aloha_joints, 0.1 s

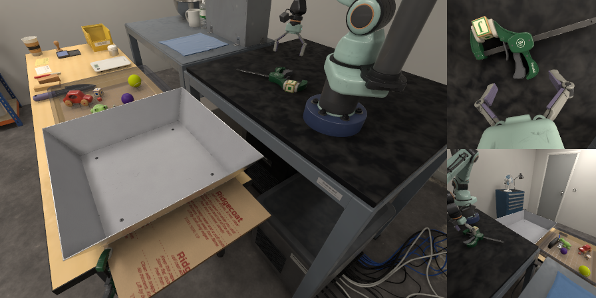R joints 39 52 -52 107 -58 34 -119, 142 -303 255, 8 23 -97, 95 -32 0, 92. Camera 214 648 581, 14 -73 -67, -98 -19 -1
[0.689, 0.903, -0.914, 1.872, -1.006, 0.595, -2.085, 1.00]

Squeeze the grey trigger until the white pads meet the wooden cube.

[0.668, 0.815, -0.958, 1.884, -1.025, 0.683, -2.072, 1.00]
